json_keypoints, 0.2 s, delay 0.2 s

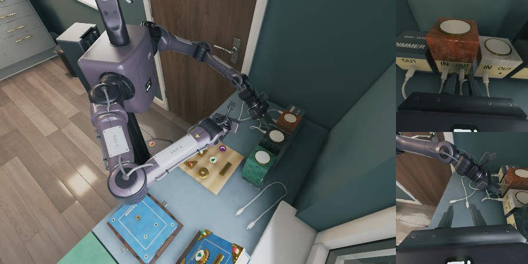R 504 -45 165, 22 79 -57, 96 -27 0, 40. L 725 62 43, 71 -41 -57, -50 -86 0, 27. Base. Camera 448 -638 835, -9 59 -80, 99 16 0
{"right": {"points": [477.6, -139.4, 233.7, 475.3, -36.5, 164.9, 533.4, -53.1, 164.7]}, "left": {"points": [640.0, 111.6, 111.2, 713.6, 41.9, 42.9, 736.9, 82.2, 42.8]}, "base": [0.0, 0.0, 0.000]}

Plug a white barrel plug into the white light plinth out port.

{"right": {"points": [477.8, -139.2, 233.7, 475.3, -36.4, 164.9, 533.5, -52.9, 164.7]}, "left": {"points": [624.2, 123.0, 138.4, 694.2, 49.7, 70.0, 719.5, 88.8, 70.0]}}
